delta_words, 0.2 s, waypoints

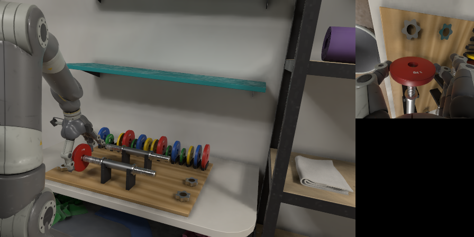R -342 425 974, 9 96 26, 29 -28 91, 102, tips 0 -69 176, 30 95 176, 0 57 178, -30 103 174. Base. Camera 522, 2 24 97, 100 -9 0

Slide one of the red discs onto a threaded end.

R right 10 up 3 near 5 close 15t500538497m500448488r500505497 B500500500
